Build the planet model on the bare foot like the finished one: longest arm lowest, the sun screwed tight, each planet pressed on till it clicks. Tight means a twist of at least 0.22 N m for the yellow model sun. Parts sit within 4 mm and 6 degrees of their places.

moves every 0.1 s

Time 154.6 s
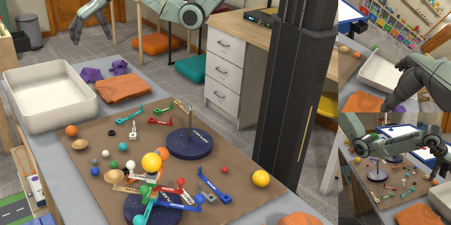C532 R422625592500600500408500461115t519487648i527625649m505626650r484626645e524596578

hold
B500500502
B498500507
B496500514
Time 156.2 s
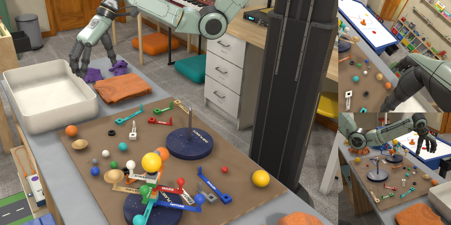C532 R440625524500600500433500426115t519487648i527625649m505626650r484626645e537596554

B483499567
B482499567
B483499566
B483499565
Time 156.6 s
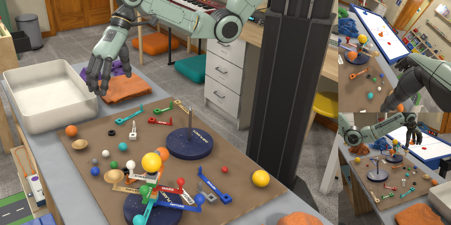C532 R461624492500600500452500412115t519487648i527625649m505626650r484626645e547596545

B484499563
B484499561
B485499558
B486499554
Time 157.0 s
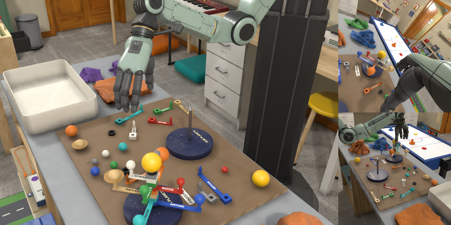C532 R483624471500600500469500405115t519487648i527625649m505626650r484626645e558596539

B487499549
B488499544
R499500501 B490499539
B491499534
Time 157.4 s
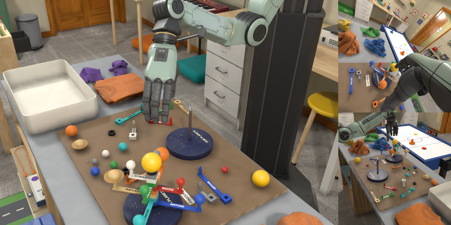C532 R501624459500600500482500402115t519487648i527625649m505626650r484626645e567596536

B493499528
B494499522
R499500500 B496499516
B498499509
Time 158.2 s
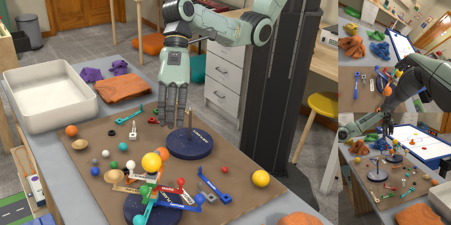C532 R507625456500600500486500401115t519487648i527625649m505626650r484626645e570596536

B500499479
B500499474
B500499469
R500500501 B500499464
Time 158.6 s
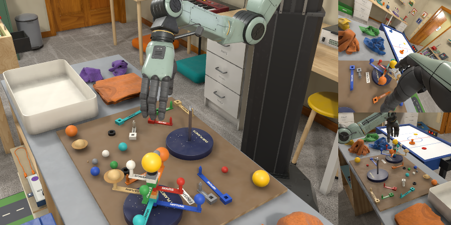C532 R495625467500600500478500402115t519487648i527625649m505626650r484626645e566596540

B500499460
B500499455
R499499500 B500499451
B499499447
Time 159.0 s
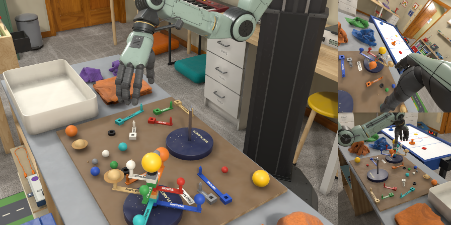C532 R478624486500600500464500407115t519487648i527625649m505626650r484626645e559596548

R500500500 B499499444
B500499440
R500500501 B500499438
B499499437
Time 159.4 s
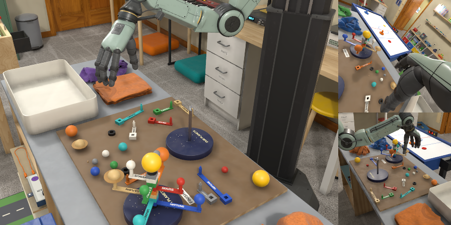C532 R462625511500600500449500414115t519487648i527625649m505626650r484626645e552596560

B499499435
B499499433
B499499432
B499499431
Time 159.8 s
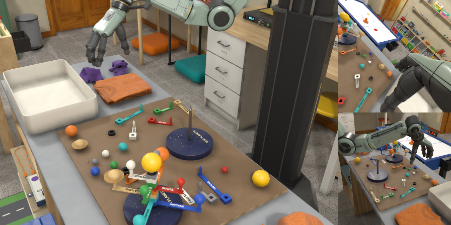C532 R448625551500600500431500428115t519487648i527625649m505626650r484626645e547596575

B500499432
B500499433
B499499434
B498499435
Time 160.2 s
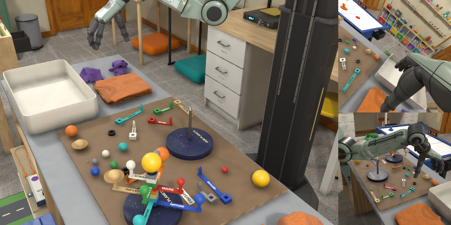C532 R442625587500600500417500444115t519487648i527625649m505626650r484626645e544596591

B499499437
B499499439
B499499442
B499499445
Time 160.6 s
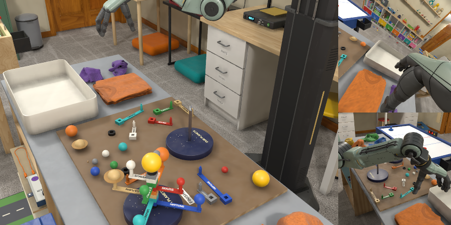C532 R444625617500600500409500459115t519487648i527625649m505626650r484626645e546596606

B499499449
B499499454
B499499458
R500500499 B499499462
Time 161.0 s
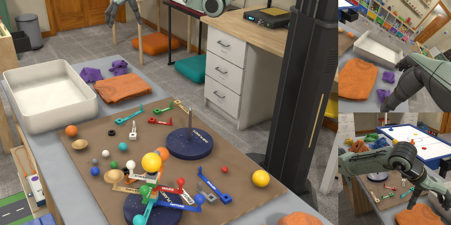C532 R451625646500600500403500474115t519487648i527625649m505626650r484626645e548596617

B500499466
R500499499 B500499471
B499499477
R500500499 B499499483
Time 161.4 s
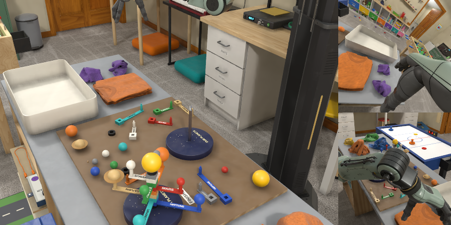C532 R456625660500600500402500482115t519487648i527625649m505626650r484626645e551596624

R500500498 B500499487
B500499493
hold
hold
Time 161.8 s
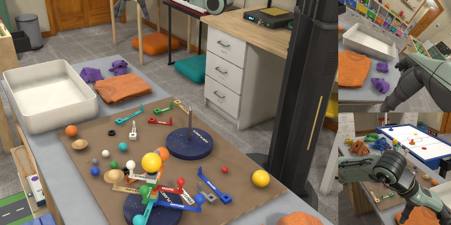C532 R457625662500600500401500484115t519487648i527625649m505626650r484626645e552596625

hold
hold
hold
R502500490500499500500 B500500500
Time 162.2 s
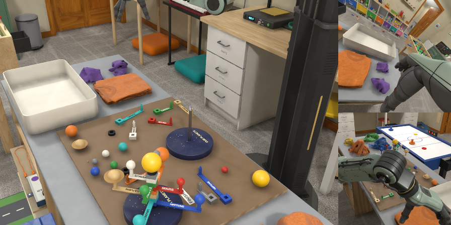C532 R457625662500600500401500484115t519487648i527625649m505626650r484626645e552596625

R505500477500498500500
R509501462500497500500
R511501451500496500500
R513502445500496500500
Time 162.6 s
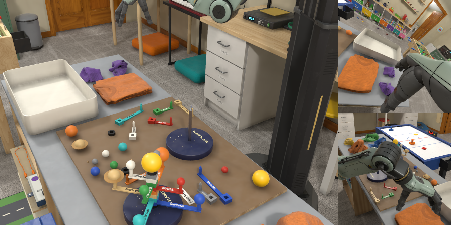C532 R461625644499600500402499479115t519487648i527625649m505626650r484626645e557602617

R513502442500496499500
R513502442499495499500
R513501442499495500500
R513502442499495500500
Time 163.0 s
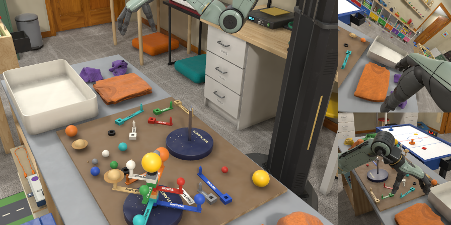C532 R467625618499600501404500472115t519487648i527625649m505626650r484626645e565608605

R513502442499495499500
R513501442499495499500
R513501442499495500500
R513501443499495500500
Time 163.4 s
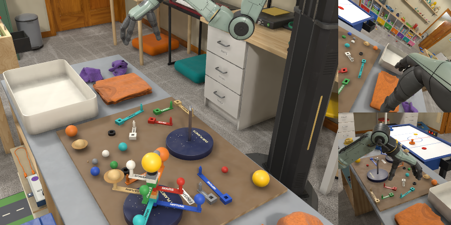C532 R473626591500600500406500465115t519487648i527625649m505626650r484626645e572612595

R513501443499495500500
R513502442500495500500
R513502442500495500500
R513501442499495499500
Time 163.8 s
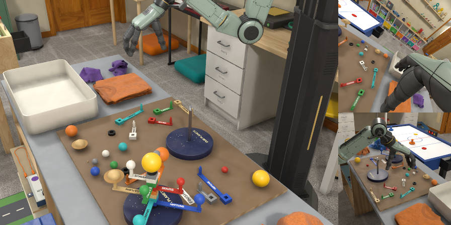C532 R479627565500600501409500458115t519487648i527625649m505626650r484626645e578614589

R512501442499495500500
R513501443499495500500
R513501443499495500500
R512501445499496500500
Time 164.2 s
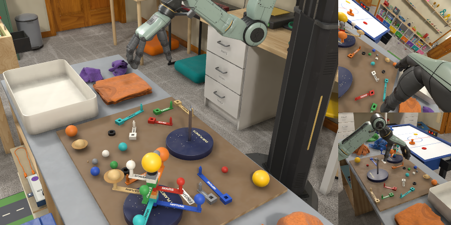C532 R485627540500600501412500452115t519487648i527625649m505626650r484626645e579614583

R512501449499496500500
R509501460499496500500
R505500474
R502500488
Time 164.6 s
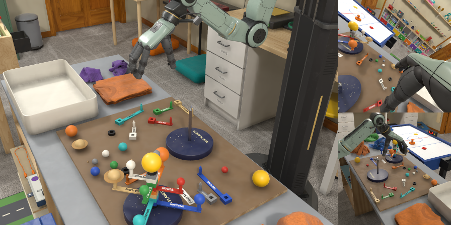C532 R489628524500600501414500448115t519487648i527625649m505626650r484626645e578613578

hold
hold
hold
hold
Ri499500500m500492500r500498500
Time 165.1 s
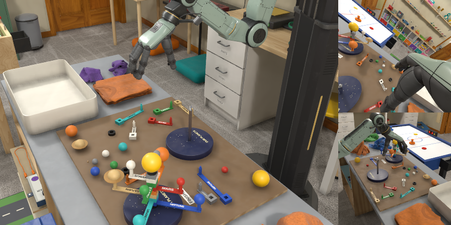C532 R489628524500600500414500448115t519487648i527625649m505626650r484626645e579613578

Ri496500500m500469494r500477500
Ri494500499m501441472r501439484
Ri494500499m502441447r502429448
Rm502465454r502454439
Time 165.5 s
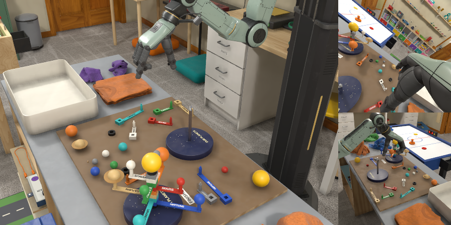C532 R489628524500600500414500448088t519487647i521625648m506564619r485562624e579613578

Rr502487456
Rm501497492r501499484
Rm501499494r500500495
hold
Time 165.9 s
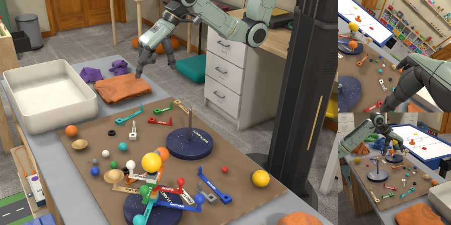C532 R489628524500600500414500448082t520487647i520625648m508552593r487548581e579613578

Rr500500499
hold
hold
R496505501499500499500t500501501i500492502
R491510501498501499500t500505501i500489502
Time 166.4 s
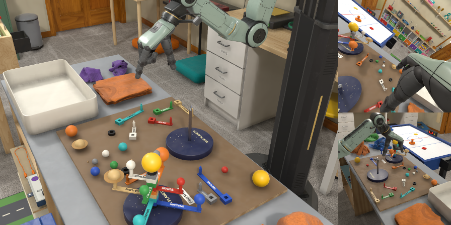C532 R488628524501600500414500448082t520487647i520623649m508552590r486548580e578613578

R487515502497503499500t500508501i500487501
R483519502496504498500t500510501i500489500
R480523502495504498500t500510501i500490500
R478526503494505498500t500507499i500490497
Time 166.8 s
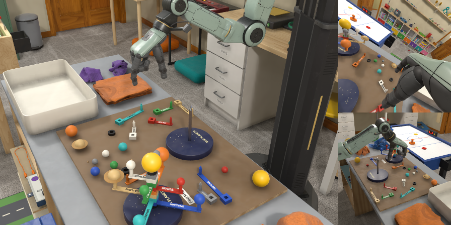C532 R481637525504600494412500452061t520499650i520606650m508552590r486548580e576613579

R476528503493506498500t500506499i500490491
R475529503493506498500t500507500i501490486
R475530503494505499500t500508499i502491484
R474530504494506499500t500509494i502492490
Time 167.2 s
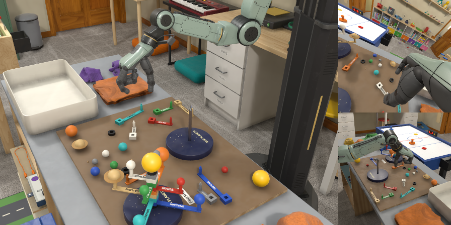C532 R470650525507598484408500460045t520508649i521591635m508552590r486548580e572611579

R475530503493506499500t500510488i501497496
R475530503493506499500t501510483i500497499
R475530504494506499500t502510486
R475529504494506499500t500506496i500497499
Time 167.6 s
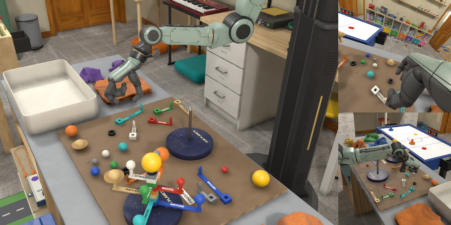C532 R459663526508596473405499468028t521522632i522586630m508552590r486548580e564609579

R476529503493506499500t500509502i502490497m500500497r500501498
R477527503494505500500t500499498i500501500m499500500r500501500
R480524502495505500500t501500496m500500501r500500501
R483520502495504500500
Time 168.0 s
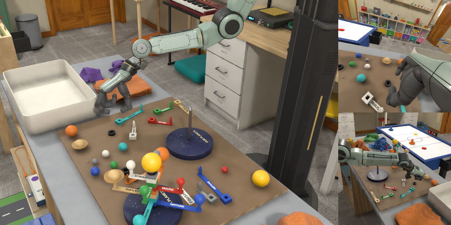C532 R449675527508593464403499476024t522526630i523585630m508552589r486549579e554604578

R487515502497503501500t500501500i500497499m500500499r500500499
R490511501498503501500t501501500i500500501m499500500r500499500
R495506500i500501501m500500501r500499500
Rm500500501r500500501
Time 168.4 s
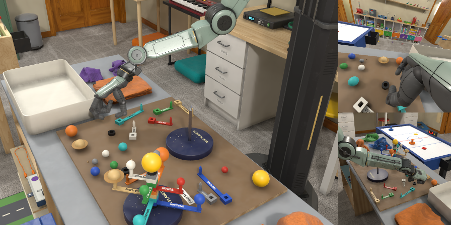C532 R444680527506591460402498479023t522527629i523585630m507552589r486548580e548600578

hold
hold
R500502500
R500508500e499507500
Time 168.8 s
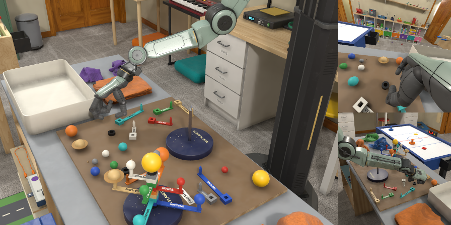C532 R444681527506591460402497479023t523527629i522586631m508552590r486548580e548600578

R500513500e500514500
R500513500e501515500
R500506500e500508500
Re500502500
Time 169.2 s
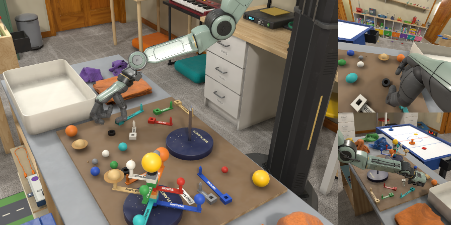C532 R444685527506591460402497479023t523527629i522586631m508552590r486548580e548606578

hold
hold
hold
R501505495
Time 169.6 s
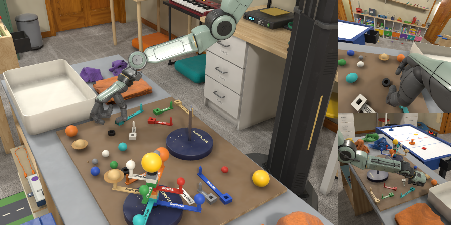C532 R444686527506591460402497479023t523527629i522586631m508552590r486548580e548605578

R502510489
R503513486
R503514487
R502514491
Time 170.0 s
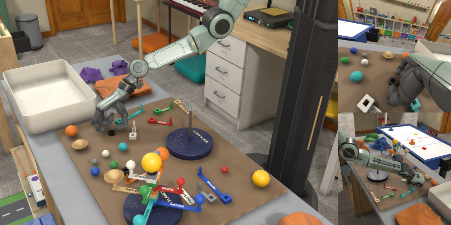C532 R446692521506591460402498479023t523527629i522586631m508552590r486548580e545603575

R502511495
R500505498
hold
hold
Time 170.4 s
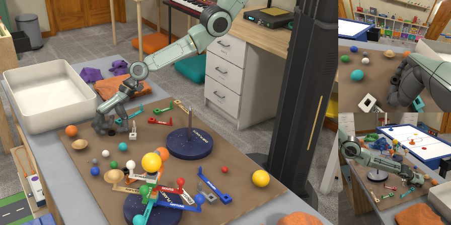C532 R446693521506591460402497479023t523527628i522586631m508552590r486548580e543601574

Rt499502501i500498500
R501503500t499505500i500495500
Ri500495500
Ri501495500
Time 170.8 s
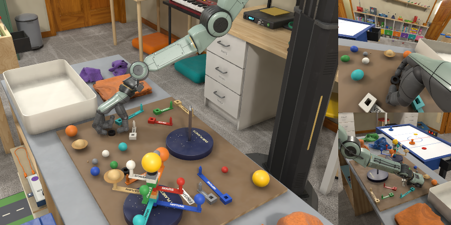C532 R446693521506591460402498479019t523528628i523581631m508552590r486548580e543601574

Ri501495500
Ri501495500
Rt499504500i500495500
Rt499505500i500495500
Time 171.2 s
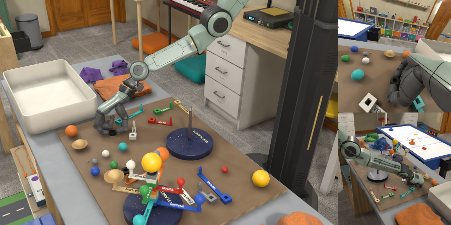C532 R446693521506591460402498479014t523530628i524575631m508552590r486548580e543601574

Rt499505500i500495500
Rt499502500i500499499
Ri500498498m500500499r500500498
Rt500503499i501496498m500499496r500500496
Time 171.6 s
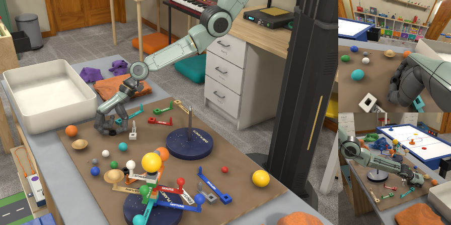C532 R446693521506591460402498479012t523532629i524574630m508552589r486548579e543601574

R500502499
R500496500t499503499m500500496r500500496
R500490500m500500496r500500497
R500485500t499501499m500500496r500500497
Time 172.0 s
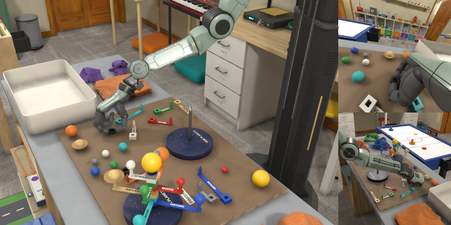C532 R446690520506591460402498479010t523534629i524574631m508552584r486548574e545603574

R500484500i500497499m500500497r500501497
R501490501m500501498
Rm500501500r500501500
hold
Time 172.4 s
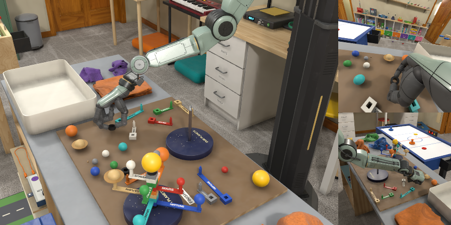C532 R446687521506591460402497479011t522533628i524574631m508553581r486550572e548605575

hold
R507494497
R516487495500501500500
R524483494500502500500
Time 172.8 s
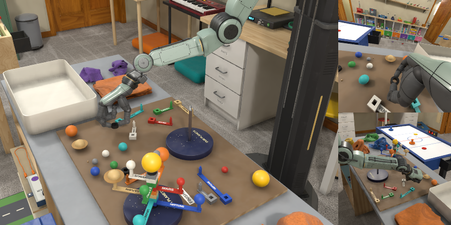C532 R451683519505591460402497481011t522533628i524574631m508553582r486550573e554608576

R527479494499502500500
R528478493500502499500i501496498
R531477492500502499500t501501499m500500499r500500499
R535474491500502500500t501502499i501495498m500500498
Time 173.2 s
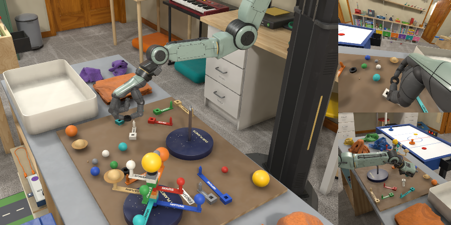C532 R464673516504591460401497485011t523533628i524574631m508553581r486550572e569615578

R540472489500502500500r500501498
R544470488499502499500t500502499m500501498r500501498
R548469488499502499500
R549470487500503499500m500500498r500500499
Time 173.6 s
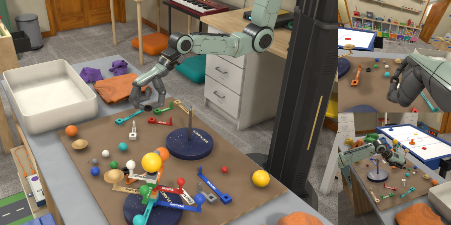C532 R484659511502591459401497489011t523534629i524574631m508554579r486551570e586620582

R551472486500503499500
R552474486500502499500
R552477487500502499500
R551482486500503499500
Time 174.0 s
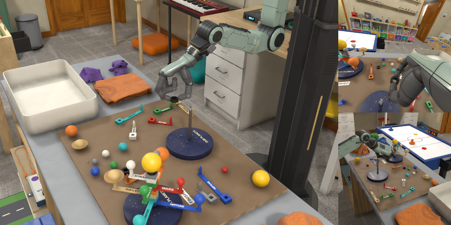C532 R507648506499591460400497494011t523534629i524574631m508553578r486551570e599621588

R543491488499502499500
R527504492499501499500
R513511496500501499500
R505508498i500496498
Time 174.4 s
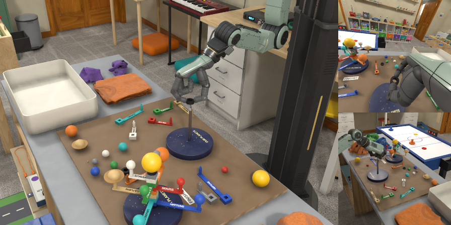C532 R517649503498591459400497497011t523534629i524574631m508553578r486551570e604621593

Rt499500499i500497499m500500501r500500501
R500500500m500500503r500499502
hold
R500502500m500500503r500499502
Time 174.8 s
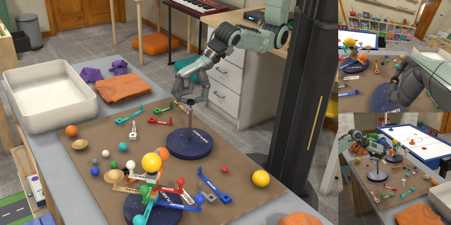C532 R517649503499591459400497497011t522533628i524574631m508553580r486550572e605621593

R501508500
R501513501
R501515501
R500517500
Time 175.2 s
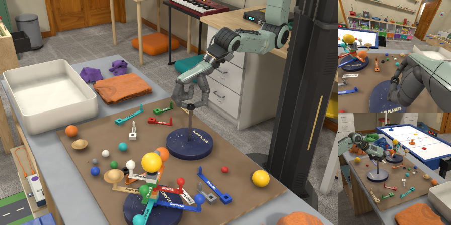C532 R518655503499591459400497497011t522533628i524574631m508553582r486549573e606621594

R500520500
R500525500
R501532500
R501536501
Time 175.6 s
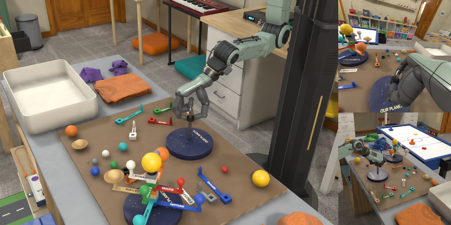C532 R518668503499591459400498497011t522533628i524574631m508553582r486549573e606621595

R500537501
R500536500t501501500
R500534500i501496498
R500529500t501502499m500500499r500501499
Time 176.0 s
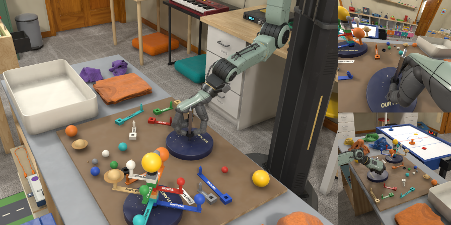C532 R518683503499591459400498497011t523533629i524574631m508553582r486549573e606621595

R500520500t500503499i501495498m500500498r500501498
R500510500m500500497r500501498
Rt500501499i500496499
R500500500t500500499i500497499m501500500
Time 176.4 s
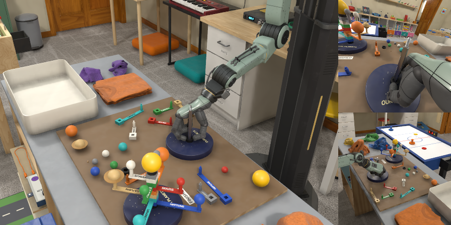C532 R518687503499591459400497497011t523534629i524574631m508553579r486551570e606621594

Rm500500502r500500501
Rr500499502
Ri500498499r500500501
Ri500499500m500500499r500500499
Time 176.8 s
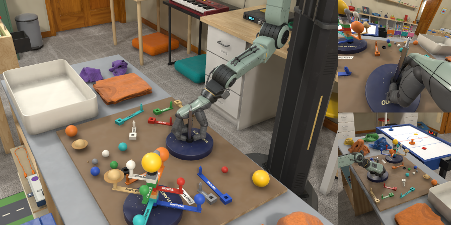C532 R518688503499591459400497497011t523533628i524574631m508553581r486550572e606621594

Rt500499500i500501500m500500498
hold
Rt500498500i500501500
Ri500501500
Rt500495500i499505499
